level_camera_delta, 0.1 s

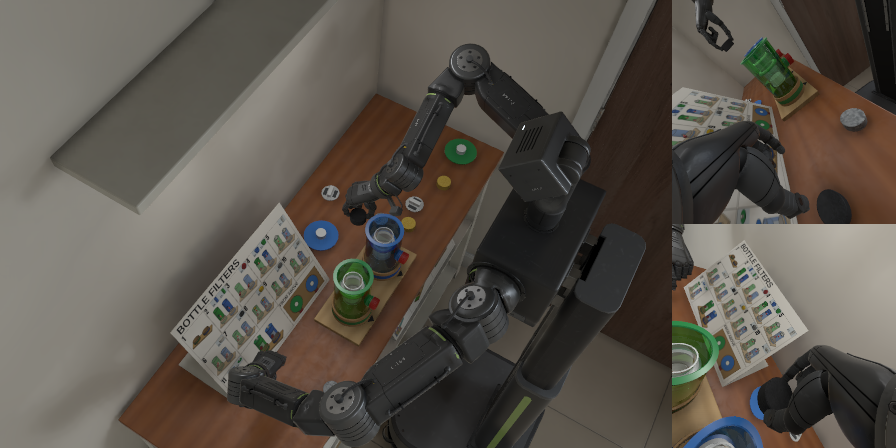R 61 1437 924, 0 100 0, -99 0 13, 24, tips 13 14 104, 12 63 105, 5 38 53, -9 35 47, -18 34 43. L -139 1603 567, 1 100 1, -41 1 -91, 38, tips 13 -4 105, 13 -74 105, 5 -36 63, -8 -34 56, -18 -33 50. Base. Camera 1704, 0 85 53, 100 0 0

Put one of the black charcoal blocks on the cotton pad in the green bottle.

R492508415500493501485t501513498i501487498m500500500r500500500l500500500 L485526469500500501501t500500500i500500500m500499499r500500500l500500500 B500500500
